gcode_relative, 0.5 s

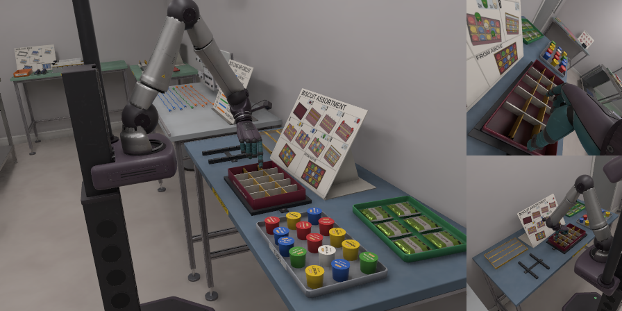R 421 -50 932, -2 -5 -100, -2 -100 5, 70, tips 15 -11 123, 15 104 124, 6 44 74, -10 40 66, -22 39 60. Base. Camera -22 -1389 1460, 25 91 -34, 95 -29 -7

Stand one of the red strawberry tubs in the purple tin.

G91 G1 X-22.6 Y-103.2 Z-0.7 A1.0 B-0.2 C11.0 S32.4
M100 (thumb) 0.3 20.1 -17.6
M100 (index) 0.1 -16.0 -13.1
